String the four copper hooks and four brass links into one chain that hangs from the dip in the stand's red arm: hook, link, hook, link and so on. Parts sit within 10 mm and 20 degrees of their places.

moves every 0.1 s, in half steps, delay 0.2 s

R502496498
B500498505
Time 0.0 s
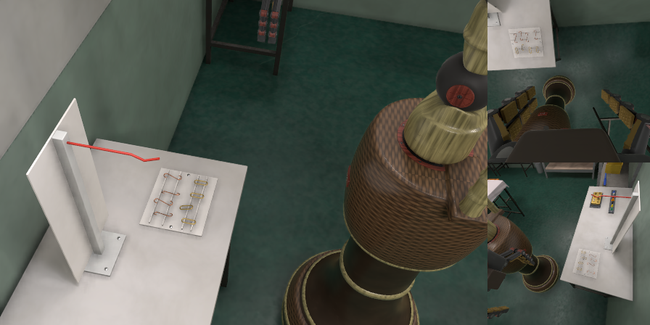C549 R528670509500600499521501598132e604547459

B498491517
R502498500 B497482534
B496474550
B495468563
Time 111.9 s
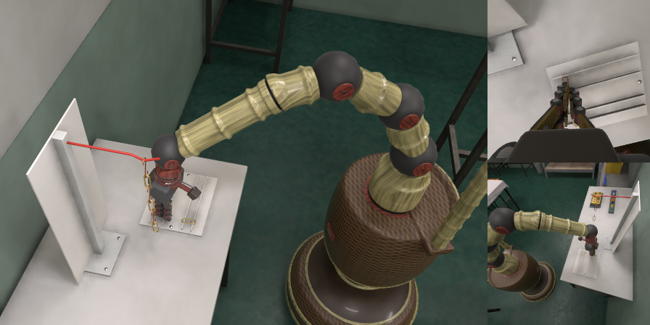C549 R462775435490599505542500591001e562660451

R501496504
R501492504
R500484504502502502500
R498476502503506504500
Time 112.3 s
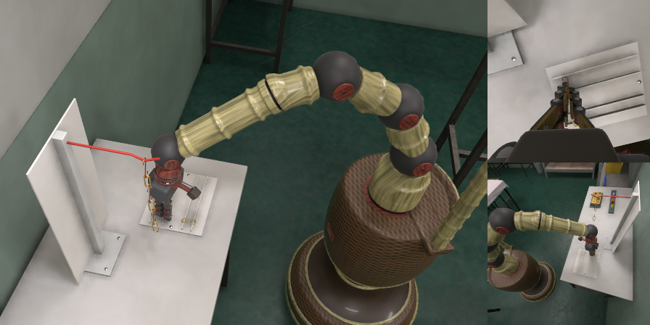C549 R462775435491599505542500591000e562660451

R492476501505512509500
R488484501509518511500
R490494501509518509500
R492496499507512507500
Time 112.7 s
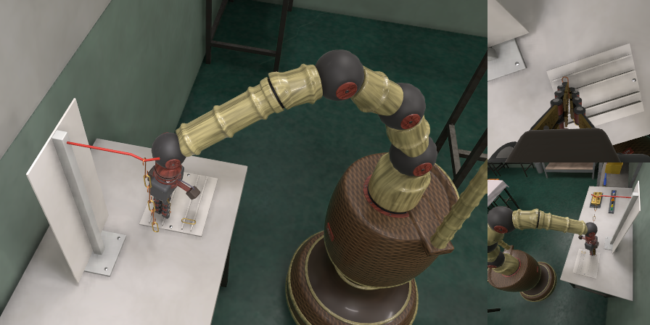C549 R461772435487599508547499588000e563658451

R498496502503506504500
hold
hold
hold
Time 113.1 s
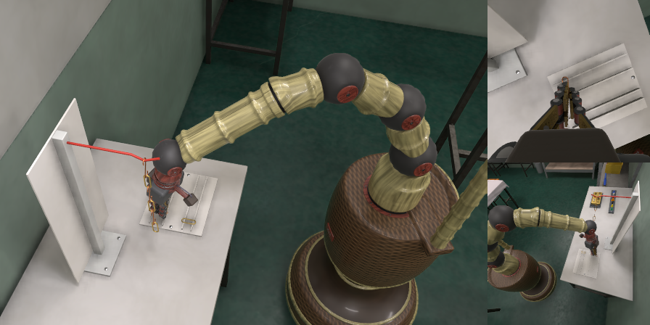C549 R459772435484598514554497584000e563659449

hold
R500500502500500502500
R502504502498500504500
R502508502
R501508504496500503500
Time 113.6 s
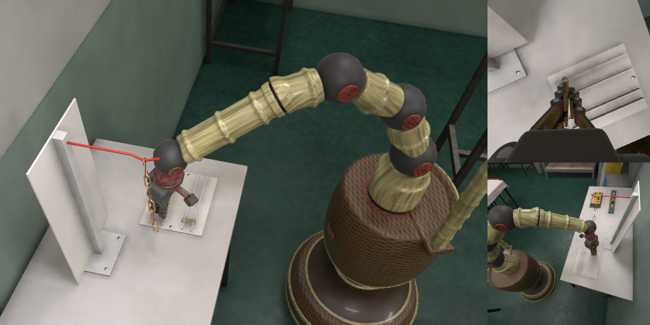C549 R459772435483598514554497584000e563659449

R501508504
R504506502498500502510
R502502502500500500503
hold
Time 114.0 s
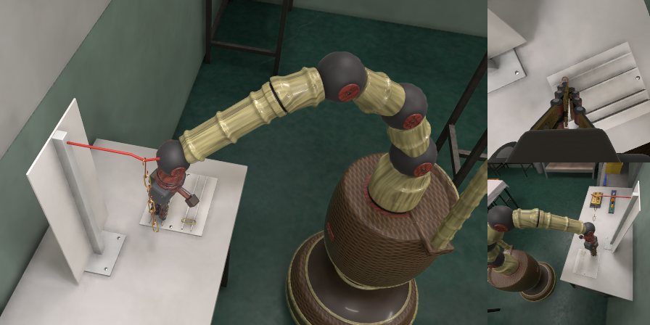C549 R459774435481598512554500584000e564658450

hold
hold
hold
hold
hold
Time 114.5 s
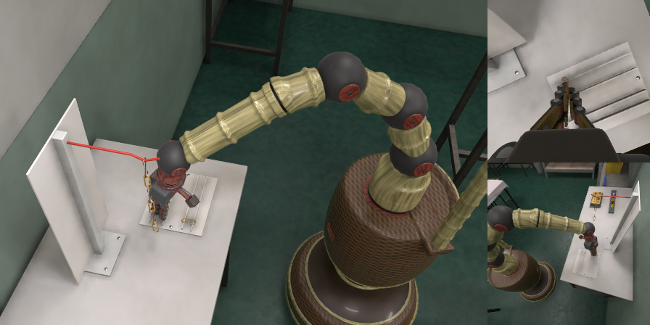C549 R459774435481597512554500584000e564659449

R502502502
R502498502
R500492504501500504500
R493490509504500513500
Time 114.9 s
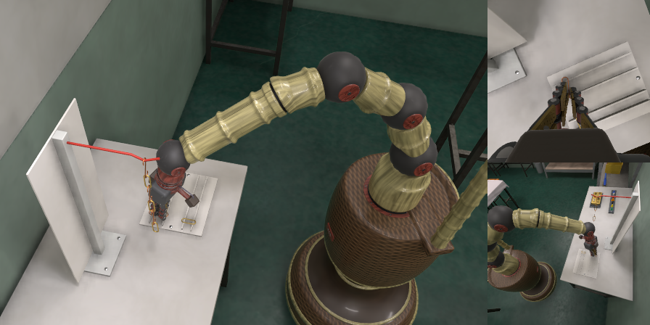C549 R459774435481598512554500584007e564659449

R488486515505502523500
R486486514507502523500
R491490511506502519500
R493496505503500510500
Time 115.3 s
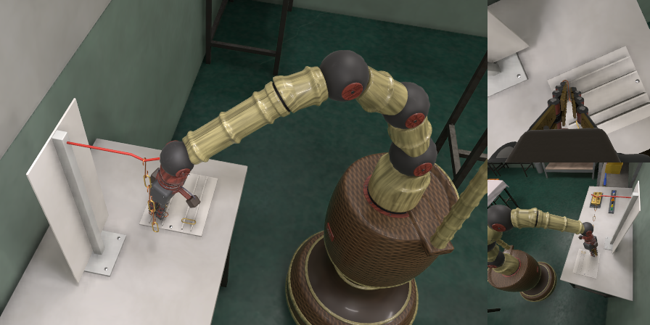C549 R458773436474596514554502584008e566657450

hold
hold
hold
R504498500500498500500
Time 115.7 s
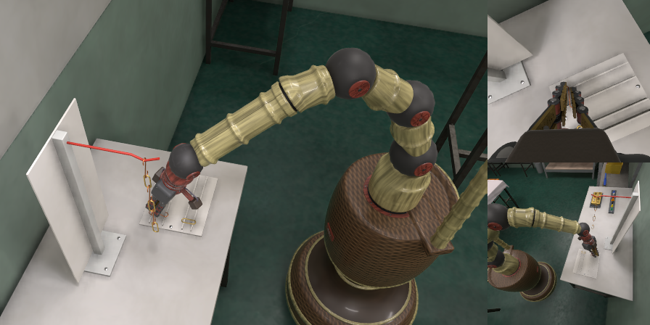C549 R456772438466593516554505584008e568656449

R502500500
R502504500500496502500
R502508502500494502500
R504510502
R502508502
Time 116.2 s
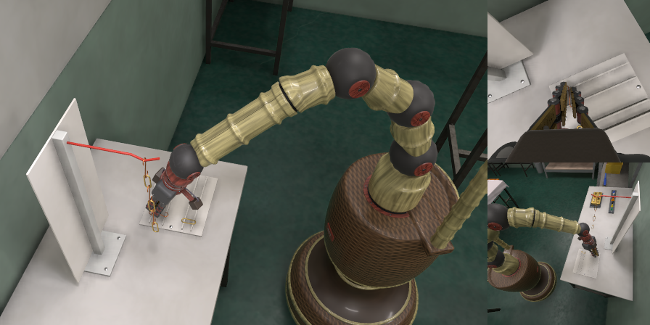C549 R456773437466592516553505585008e568656449

R502506500
R502504502
R502500502
hold
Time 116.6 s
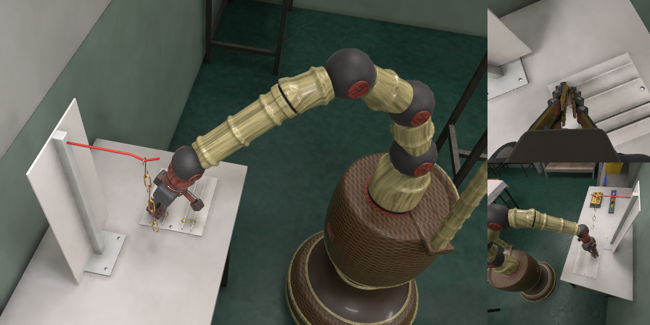C549 R456775437465592515551505586008e568656450

hold
R502500502500500500492
hold
hold
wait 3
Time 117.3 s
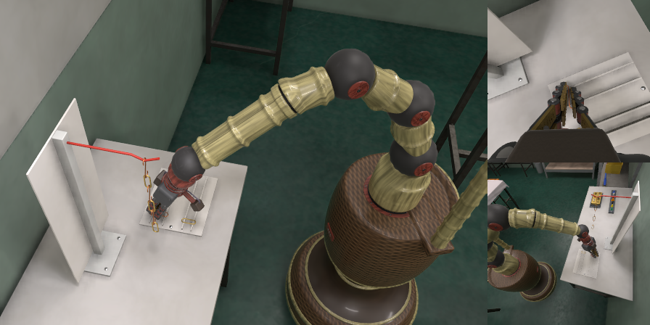C549 R456775437465592515551506586007e568656450

hold
hold
R502498502
hold
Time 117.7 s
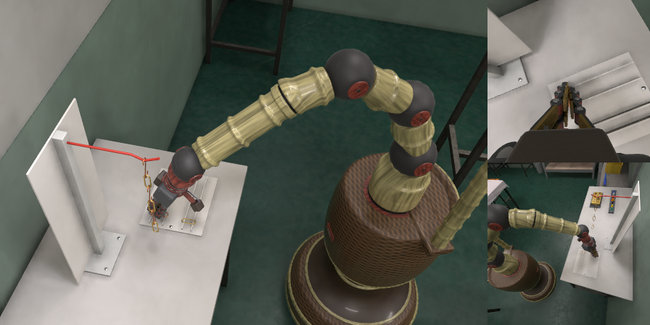C549 R456775437465592515551506586001e568656450

R502492502
R502482502
R502470500500498500500
R504460500504496499500
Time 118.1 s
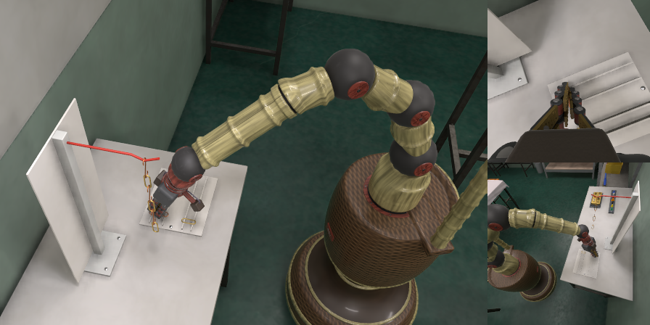C549 R456775437465592515551505586000e568656450

R510460497510490497500
R515468494516484498500
R521480493521478496500
R523486491525474495500
